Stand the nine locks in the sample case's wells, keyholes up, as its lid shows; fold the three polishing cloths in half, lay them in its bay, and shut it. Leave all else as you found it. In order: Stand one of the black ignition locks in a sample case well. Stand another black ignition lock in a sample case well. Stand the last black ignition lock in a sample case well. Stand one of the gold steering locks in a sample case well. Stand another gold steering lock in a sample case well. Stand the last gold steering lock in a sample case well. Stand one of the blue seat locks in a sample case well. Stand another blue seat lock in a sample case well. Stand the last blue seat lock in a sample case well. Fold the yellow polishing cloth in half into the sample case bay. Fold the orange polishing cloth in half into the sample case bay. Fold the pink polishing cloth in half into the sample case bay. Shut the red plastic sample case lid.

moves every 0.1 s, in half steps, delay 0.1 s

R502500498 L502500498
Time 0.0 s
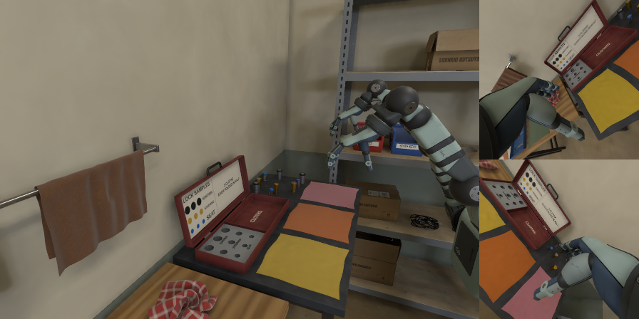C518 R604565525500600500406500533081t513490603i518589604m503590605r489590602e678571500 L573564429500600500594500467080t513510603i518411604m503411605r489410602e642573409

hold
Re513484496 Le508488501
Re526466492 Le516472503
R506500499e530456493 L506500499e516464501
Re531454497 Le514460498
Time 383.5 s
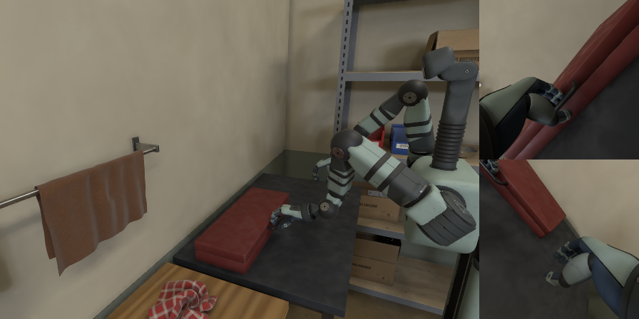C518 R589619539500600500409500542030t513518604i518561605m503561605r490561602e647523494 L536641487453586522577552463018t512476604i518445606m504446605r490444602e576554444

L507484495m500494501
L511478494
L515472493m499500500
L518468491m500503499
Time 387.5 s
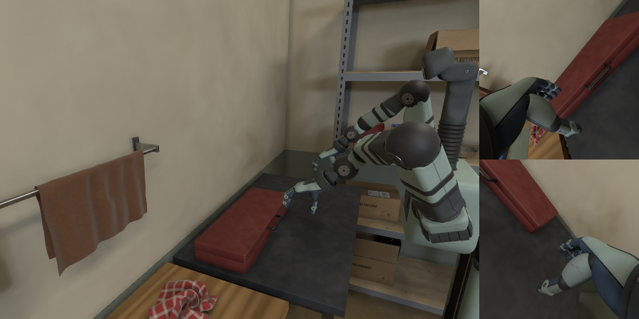C518 R594612548500600500409500542070t512498604i518580605m503580605r489581602e647523492 L547607454484598508589518458070t513502604i518419605m503419605r489419602e582537380

hold
hold
hold
hold
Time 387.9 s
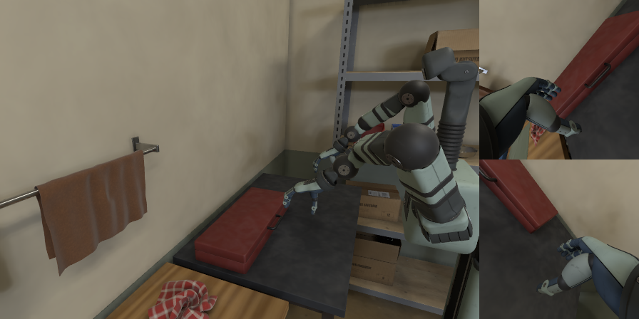C518 R595612548500600500409500542070t512498604i518580605m503580605r489581602e647523492 L547607454484598507589517459070t513502604i518419605m503419605r489419602e582538380

hold
hold
hold
hold
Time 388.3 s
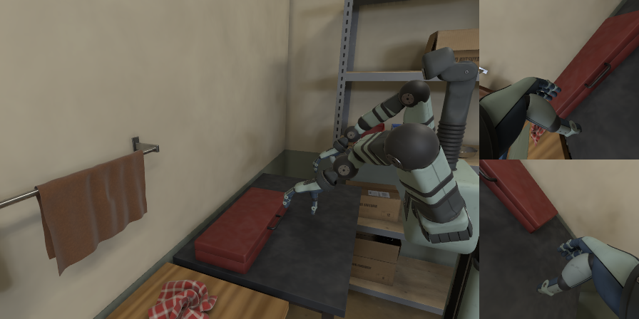C518 R595612548500600500409500542070t512498605i518580605m503580605r489581602e647523492 L547607454484598507589517459070t513502604i518419605m503419605r489419602e582538380

done
